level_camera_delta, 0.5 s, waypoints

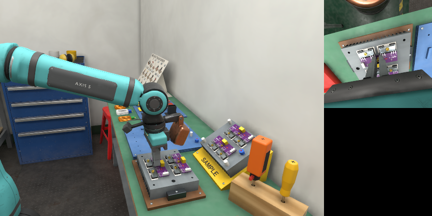R -6 434 635, 7 100 3, -31 -1 95, 8. Base. Camera 497, 1 36 93, 100 -3 0

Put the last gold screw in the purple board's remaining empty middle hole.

R500505500500500500492 B500500500
